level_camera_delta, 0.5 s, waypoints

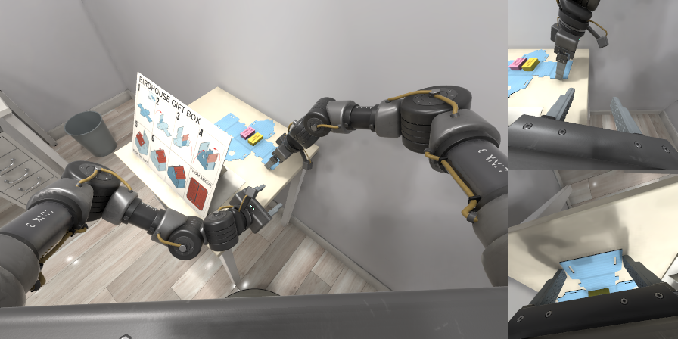R 88 676 522, -29 91 28, -69 0 -73, 103. L 46 621 323, 60 47 66, 65 20 -73, 66. Base. Camera 692, 0 83 57, 100 0 0

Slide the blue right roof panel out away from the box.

R577500439500496500499 L500500500 B500500500
